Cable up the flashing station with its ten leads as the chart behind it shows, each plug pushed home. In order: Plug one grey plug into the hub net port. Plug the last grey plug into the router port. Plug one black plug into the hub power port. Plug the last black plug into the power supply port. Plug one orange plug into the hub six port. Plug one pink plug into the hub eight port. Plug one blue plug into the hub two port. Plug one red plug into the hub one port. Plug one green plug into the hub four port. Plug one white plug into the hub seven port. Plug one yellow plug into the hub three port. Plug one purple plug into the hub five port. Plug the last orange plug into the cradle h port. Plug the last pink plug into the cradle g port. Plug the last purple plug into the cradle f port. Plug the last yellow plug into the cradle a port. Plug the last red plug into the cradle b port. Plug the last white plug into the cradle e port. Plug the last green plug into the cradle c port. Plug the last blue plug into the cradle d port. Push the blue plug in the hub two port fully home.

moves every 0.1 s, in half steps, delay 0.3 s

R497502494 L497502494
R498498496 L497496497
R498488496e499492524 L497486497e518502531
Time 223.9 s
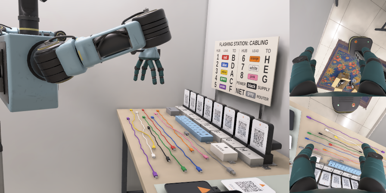C510 R504527499501600500440501580112t519434631i519566631m481566631r481434631e501484420 L380538598501600499561498421112t519566631i519434631m481434631r481566631e315487549

R498474496e499478524 L498472496e518488531
R498458496e499462524 L497456494e518472531
R497444494e499452524 L497442494e518464531
R498434496e498446526 L496432496e519460532
R498436496e498446526 L496434496e519460532
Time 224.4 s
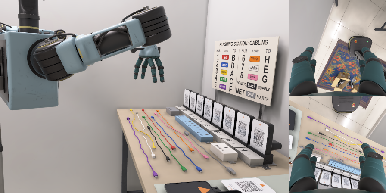C510 R504524499500600499440501580112t519434631i519566631m481566631r481434631e501482420 L380535598501600499561498420112t519566631i519434631m481434631r481566631e315485549

R498444496e499450524 L496442496e519460532
R497448494e499452524 L497448494e519460532
R497448494e499452524 L497448494e519462532
R498448496e499452524 L497448494e519464532
R498448496e501452525 L497446494e518464533
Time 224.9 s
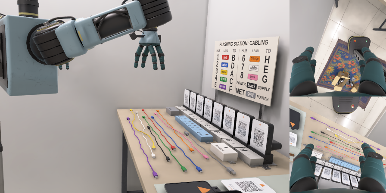C510 R504512499500600499440501580112t519434631i519566631m481566631r481434631e501471420 L380523598501600499561498420112t519566631i519434631m481434631r481566631e315474549

R498446496e501450525 L497444497e520460535
R497444494e501448525 L497442497e521456533
R497444494e499448524 L496442496e521456533
R497444494e498448526 L497444494e519458532
R498448496e499450527 L497448494e519462532
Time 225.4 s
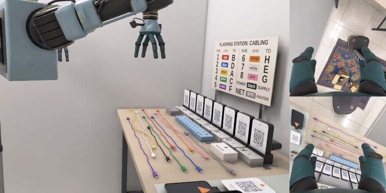C510 R504501499500600499440501580112t519434631i519566631m481566631r481434631e501460420 L380512598501600499561498421112t519566631i519434631m481434631r481566631e315464549

R498452496e501452525 L497452494e520462535
R498460496e502456524 L496460496e518462533
R498474496e502470524 L497472494e521476533
hold
hold
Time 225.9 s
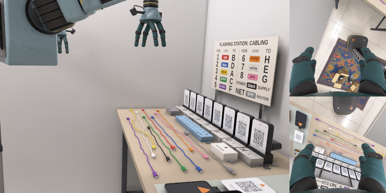C510 R504490499500600499440501580112t519434631i519566631m481566631r481434631e501449420 L380501598501600499561498421112t519566631i519434631m481434631r481566631e315452549

hold
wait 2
R494502497501498501500
R489506503506490505500
R478514515512480511500
R467522527520468516500
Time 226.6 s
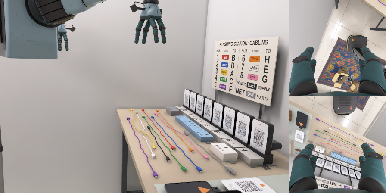C510 R504488499500600499440501580112t519434631i519566631m481566631r481434631e501444420 L380499598501600499561498421112t519566631i519434631m481434631r481566631e315447548

R452528540528458523500
R439530550538448527500
R427528560549438532500
R416522569562432533500
R409510574578428534500e515576514
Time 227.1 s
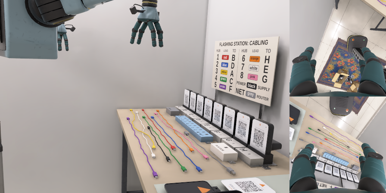C510 R500491503492599508429489570112t519434631i519566631m481566631r481434631e503447420 L380499598501600499561498421112t519566631i519434631m481434631r481566631e315447548

R406494577592430531500e512580511
R412474576606436528500e510592504
R423454573618446523500e506600497
R446436567629462514500e500610494
R475422559636480507500e494614486
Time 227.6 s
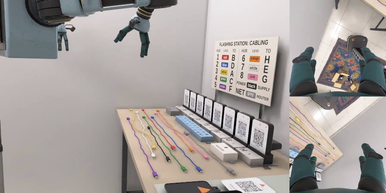C510 R483494519461585536414453519112t519434631i519566631m481566631r481434631e506459420 L380499598501600499561498421112t519566631i519434631m481434631r481566631e315447548

R506414547636504498500e488610481
R529422533627524490500e484600479
R543442524611542486500e481588482
R549474518589556482500e480576489
R554512515562568478500e480566495
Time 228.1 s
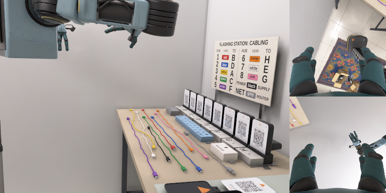C510 R472480534441531574421460454112t519434631i519566631m481566631r481434631e506478415 L380499598501600499561498421112t519566631i519434631m481434631r481566631e315447548

R556558511532574472500e480560498
R555602502503578467500e482554499
R551648490473574461500e481550496
R540682472446566455500e480548498
R531700452426554453500e477548498
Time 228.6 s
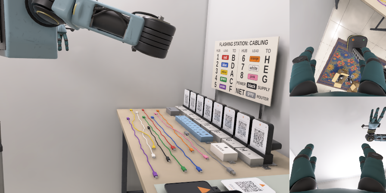C510 R482474540473486595404497472112t519434631i519566631m481566631r481434631e503491409 L380499598501600499561498421112t519566631i519434631m481434631r481566631e315447548

R523700431412542453500e470558497
R525686411405532461500e457570496
R529666393404522471500e443582491
R524654375403510481500e432586485
R511646360404498492500e424584481
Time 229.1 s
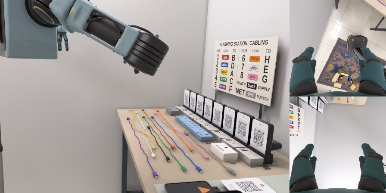C510 R492508535516519597404526511112t519434631i519566631m481566631r481434631e498502404 L380499598501600499561498421112t519566631i519434631m481434631r481566631e315447549

R495638347408484502500e422576481
R476626341413474511500e420566480
R462610341421466517500e424556481
R454592344430460522500e430546484
R449576356441460525500e436536487
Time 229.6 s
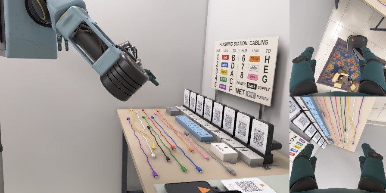C510 R497539511528570566409542494112t519434631i519566631m481566631r481434631e484517397 L380499598501600499561498421112t519566631i519434631m481434631r481566631e315447549

R450560369451460526500e445528492
R452546387461464524500e455522496
R460532405470470521500e468518502
R466522428478478518500e478516509
R479514450485484513500e491512516
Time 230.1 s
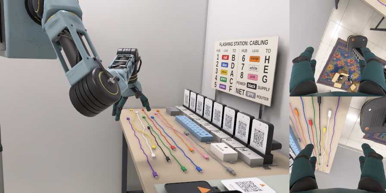C510 R488558481503595532412518456112t519434631i519566631m481566631r481434631e469525388 L380499598501600499561498421112t519566631i519434631m481434631r481566631e315447549

R486510471e501510520
hold
R497504492
hold
hold
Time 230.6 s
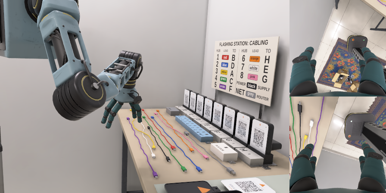C510 R481562468488598518419501441112t519434631i519566631m481566631r481434631e462526385 L380499598501600499561498421112t519566631i519434631m481434631r481566631e315447549

hold
hold
R498504493
R498504490
hold
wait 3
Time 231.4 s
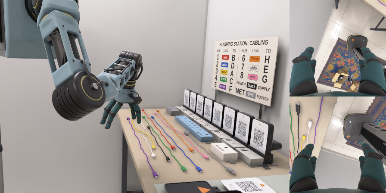C510 R481562467487598517420500440112t519434631i519566631m481566631r481434631e462526384 L380499598501600499561498421112t519566631i519434631m481434631r481566631e315447549

L500502494
L512508490497504494500
L536518479490510485500e527524544
L568530462479516472500e533528553
L603540443470520459500e539536561
L636544422460522443500e546542568
L662540403451520429500e548558572
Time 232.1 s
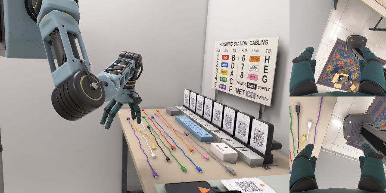C510 R481562467487598517420500440112t519434631i519566631m481566631r481434631e462526384 L382500597503600497559495420112t519566631i519434631m481434631r481566631e315448549

L682530388441512417500e553568575
L693512385431500410500e556580575
L695498395420480406500e562594572
L688490422414456411500e560610565
L674498460408432422500
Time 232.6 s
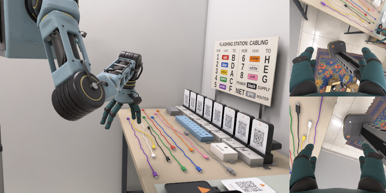C510 R481562467487598517420500440112t519434631i519566631m481566631r481434631e462526384 L410507582536587467538454420112t519566631i519434631m481434631r481566631e321452558

L650530501403410445500
L618584529396394477500e550648522
L589642528386392508500e545660504
L569678502367398537500
L560674460346410556500
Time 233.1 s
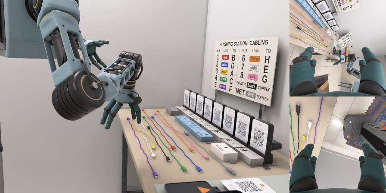C510 R481562467487598517420500440112t519434631i519566631m481566631r481434631e461526384 L449506568584526452512405471112t519566631i519434631m481434631r481566631e330468568

L552650418330424565500e556672449
L537618381325436569500e560654439
L508592362333448573500e556628434
L474568364348456574500e546600436
L446546376365464577500e535578439
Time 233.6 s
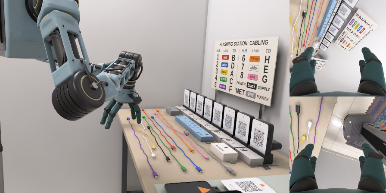C510 R481562467487598517420500440112t519434631i519566631m481566631r481434631e461526384 L467534570597524497519429568112t519566631i519434631m481434631r481566631e337499564

L424530388382470576500e529566440
L413516397398476574500e526556443
L409506404412482571500e525550447
L411498417424486563500e525542452
L416492429438490557500e526536458
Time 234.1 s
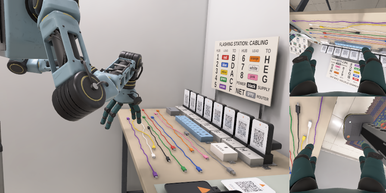C510 R481562467487598517420500440112t519434631i519566631m481566631r481434631e462526384 L462549545576561480499532595112t519566631i519434631m481434631r481566631e341519550

L426490442451494547500e524530465
L438490455463496539500e526524475
L454494468474498528500e526518486
L471496481484500518500e525512496
L484500491
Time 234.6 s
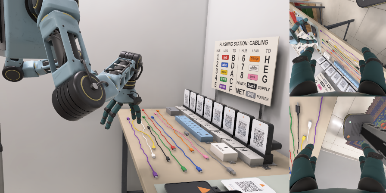C510 R481562467487598517420500440112t519434631i519566631m481566631r481434631e462526384 L445549528551571451468568566112t519566631i519434631m481434631r481566631e341526539

hold
hold
hold
hold
hold
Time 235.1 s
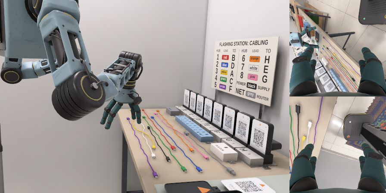C510 R481562467487598517420500440112t519434631i519566631m481566631r481434631e461526384 L439548524542570443458571557112t519566631i519434631m481434631r481566631e341528535

L497504494
L496504493
hold
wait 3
B502500499
B508502495
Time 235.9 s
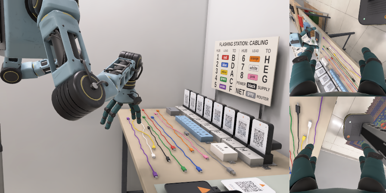C510 R481562467487598517420500440112t519434631i519566631m481566631r481434631e461526384 L438548524542570443458571557112t519566631i519434631m481434631r481566631e341527535

B516504489
B524505484
B532506479
B539508474
B546509469
B551509466
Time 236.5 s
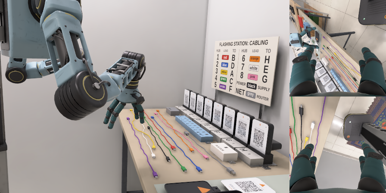C510 R485562468488598517418500442112t519434631i519566631m481566631r481434631e464526387 L444548527541570442460571558112t519566631i519434631m481434631r481566631e347528541

B556510464
B559511462
B563511460
B562511460
B562512460
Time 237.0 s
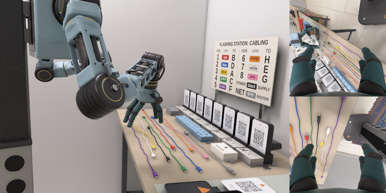C510 R504563474490598518412500452112t519434631i519566631m481566631r481434631e474527399 L469548537534571438466571562112t519566631i519434631m481434631r481566631e375528563

B560511460
B559510462
B555509464
B551509467
B544509471
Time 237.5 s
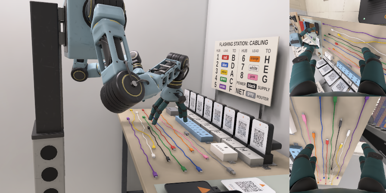C510 R528563481493598519406500465112t519434631i519566631m481566631r481434631e489527410 L503548549525570433476571566112t519566631i519434631m481434631r481566631e416528587

B538508475
B531506480
B523504485
B515503490
hold
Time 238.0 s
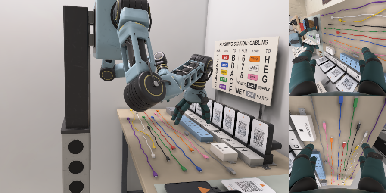C510 R549563483495598520403500476112t519434631i519566631m481566631r481434631e501527417 L532548553517570431483571568112t519566631i519434631m481434631r481566631e449528601

hold
hold
hold
hold
hold
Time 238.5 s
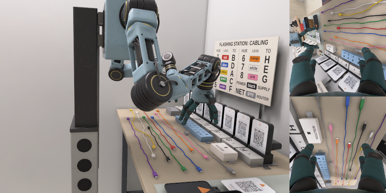C510 R555563483495598521402500479112t519434631i519566631m481566631r481434631e505527418 L540548553514571431486571569112t519566631i519434631m481434631r481566631e458528604

hold
hold
hold
R505502489496500499500t500511500i500489500m500489500r500511500e514490488 L496498502t500489500i500511500m500511500r500489500
R516508477489500498500t500512500i500488500m500488500r500512500e526480478 L496498502t500488500i500512500m500512500r500488500
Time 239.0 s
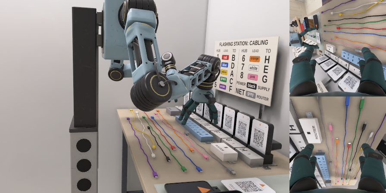C510 R555563483495598521402500479112t519434631i519566631m481566631r481434631e505527418 L540548553514570431486571569112t519566631i519434631m481434631r481566631e459528604

R531514458481498496500t500511500i500489500m500489500r500511500 L494498503t500489500i500511500m500511500r500489500
R542518443476498494500t500511499i500490499m500490499r500510499 L493496502500498500500t500489499i500510499m500510499r500490499
R550520432470498491500t500511500i500489500m500489500r500511500 Lt500489500i500511500m500511500r500489500
R554524425466498490500t500511500i500489500m500489500r500511500 Lt500489500i500511500m500511500r500489500
R558524420463498490500t500512500i500488500m500488500r500512500 Lt500488500i500512500m500512500r500488500
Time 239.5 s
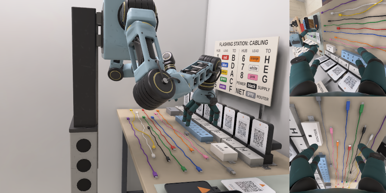C510 R557564480496599516402500479094t519445631i519555631m481555632r481445631e508524416 L539548553514570431486571569094t519555631i519445631m481445631r481555631e458528604

R560528419463498490500t500512500i500489500m500489500r500511500 L499500501t500488500i500511500m500511500r500489500
R561528420463496490500t500512500i500489500m500489500r500511500 Lt500488500i500511500m500511500r500489500
R560532422464496491500t500507500i500488500m500488500r500512500 Lt500493500i500512500m500512500r500488500
R554540427467498491500t500505500i500495500m500495500r500505500e520496508 Lt500495500i500506500m500506500r500494500
R546548436470498491500t500504500i500495500m500495500r500505500 Lt500496500i500505500m500505500r500495500
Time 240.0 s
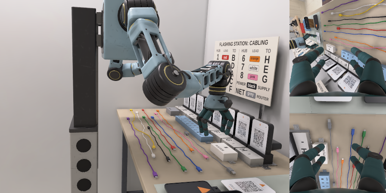C510 R568569465501600493403500477061t519463631i519540631m481540631r481460631e515520413 L539548554515571431485571569061t519537631i519460631m481460631r481540631e457528604

R535550454477498492500t500503499i500496499m500496499r500505499 Lt500496499i500504499m500504499r500496499
R524550468481498494500t500509498i500485497m500485497r500515497 Lt500491498i500514497m500514497r500486497
R515544484t500503499i500495499m500495499r500505499 Lt500497499i500505499m500505499r500495499
R505538494t500499500i500501500m500501500r500499500 Lt500502501i500499501m500499501r500501501
R501528501497500497500t500496501i500505501m500505501 Li500495501m500495501r500505501
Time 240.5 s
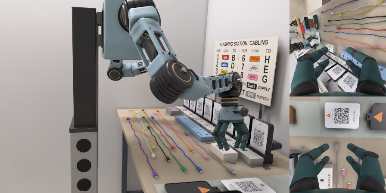C510 R579577450506596472403499476042t519472631i519530631m481530631r481470631e519519414 L539548554515571431485571569041t519528631i519470631m481470631r481530631e457528605

R497520503r500496501 Lt500503501
R499514501
hold
hold
hold
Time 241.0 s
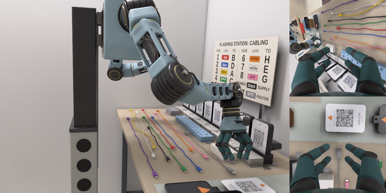C510 R581585448508594467403500476037t519473631i519527631m481527631r481474631e520521417 L539548554515571431485571569038t519527631i519473631m481473631r481527631e457528605

hold
hold
hold
R499496504 L499498501
L499496501
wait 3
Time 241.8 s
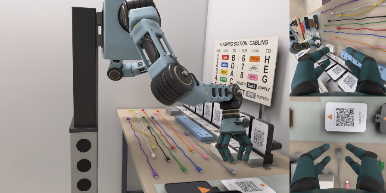C510 R581586448508594467403500476038t519473631i519527631m481527631r481473631e520521417 L539548554515570431485571569038t519527631i519472631m481472631r481528631e457528605

R497504497t500504500i500496500m500496500r500505500
R496508496
R496518493t500505500i500496500m500496500r500505500
R497524489t500504500i500496500m500496500r500505500
R495530487t500504500i500496500m500496500r500504500
R497530486t500503500i500496500m500496500
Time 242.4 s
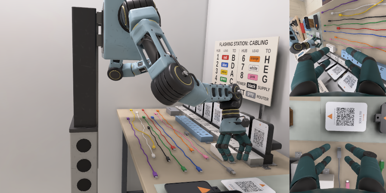C510 R581586449508594467403500476033t519476631i519525631m481525631r481476631e520521417 L539547554515570431485571569038t519527631i519472631m481472631r481528631e457528605

R497528489t500506499i500491498m500491498r500509498
R497526492t500501500i500498500m500498500r500501500
R497522497t500506498i500491497m500491497r500509497
R497520497t500498501i500502501m500502501r500497501
R497514500t500498501
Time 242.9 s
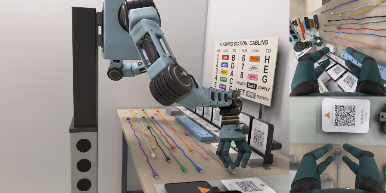C510 R580592446508594467403500476021t519482631i519519631m481519631r481482631e519521417 L539547554515571431485571569038t519527631i519472631m481472631r481528631e457528605

R497512500
hold
hold
hold
Rm500492500
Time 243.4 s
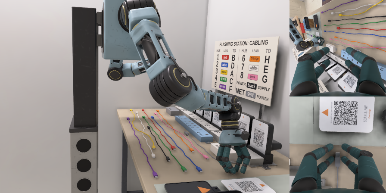C510 R580596446508594467403500476019t519482631i519517631m481517631r481482631e518522418 L539547554515571431485571569038t519527631i519472631m481472631r481528631e457528605

Rm500484494r500503500
Rr500515495
Rm500485493
R499500499m500485492
hold
hold
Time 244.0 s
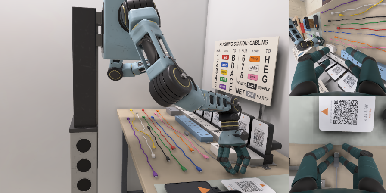C510 R580596446508594467403500476020t519481631i519518631m481509629r481482631e518522418 L539547554515570431485571569038t519527631i519472631m481472631r481528631e458528605

Rm500486493
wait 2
R499494499 Lt500503500i500497500m500497500r500503500
R497486500
R497474503 Li500498500m500498500r500502500
R495462509503502500500
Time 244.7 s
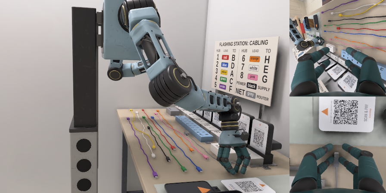C510 R580596446508594467403500475020t519481631i519518631m481509628r481483631e518522418 L539547554515570431485571569039t519527631i519472631m481472631r481528631e457528605

R487450526507502501500
R479442546510502504500
R470436565513500504500e497506506
R464434576516500504500e496512513
R460436586520500505500
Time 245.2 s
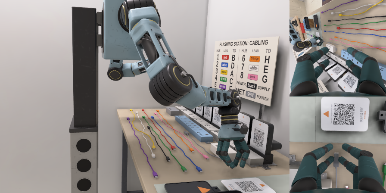C510 R579590448508595469403500476020t519481631i519518631m481509628r481483631e518521417 L539547554515570431485571569043t519530631i519470631m481470631r481530631e457528605

R458440592524502506500
R454450602529502508500
R450460609533502509500
R447468615537502510500
R446472616540502510500e483530542
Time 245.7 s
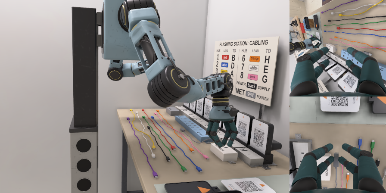C510 R572577464505598481403501477021t519481631i519518631m481509628r481483631e517523418 L539547554515570431485571569043t519530631i519470631m481470631r481530631e458528605

R444474618540502510500e477530545
R444476618541502511500e476530546 L498500496
R444476618541502511500e478528547 L499500483
R444476618541502511500e476526546 L500502465
R446474616540502510500e475524548 L505504439501500499500
